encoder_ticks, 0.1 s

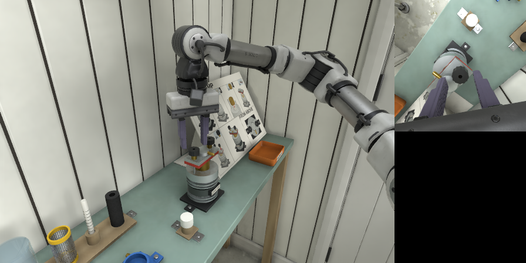R joints 39 108 -71 106 -67 102 -85, 661 135 194, 1 -1 -100, 38 92 0, 42. Torso joints 525. Camera 276 469 445, 68 -61 -41, -67 -74 -2
2493,3280,1236,3256,1284,3209,1080,42,525

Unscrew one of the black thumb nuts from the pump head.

2506,3296,1213,3269,1291,3173,1261,42,525
